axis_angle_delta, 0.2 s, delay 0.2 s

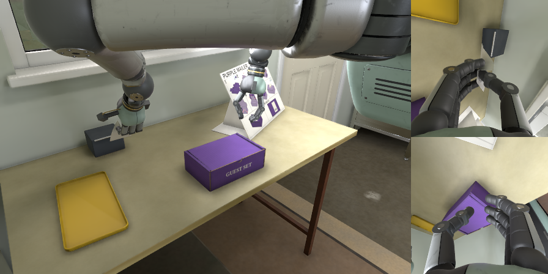R 552 -59 147, -5 27 -96, -71 -69 -15, 19, tips 0 -19 144, 23 20 146, 0 17 146, -23 20 146. L 684 349 179, 68 -2 -73, 73 -3 68, 0, tips 0 6 144, 23 0 144, 0 -7 147, -23 -3 144. Base. Camera -101 609 544, 72 -52 -46, -60 -80 -2

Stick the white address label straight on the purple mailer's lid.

right position: 0.4 0.0 0.0; rotation: 0.25 -0.50 0.83 17.0; gripper: 1.1; thumb: 0.0 0.4 0.0; index: 0.0 -0.4 0.0; middle: 0.0 -0.4 0.0; ring: 0.0 -0.4 0.0
left position: -9.1 -1.2 1.4; rotation: 0.05 1.00 0.00 11.9; gripper: 0.0; thumb: 0.0 -0.6 -0.3; index: 0.0 0.0 0.0; middle: 0.0 1.1 -0.5; ring: 0.0 0.0 0.0
base: 0.0 0.0 0.0
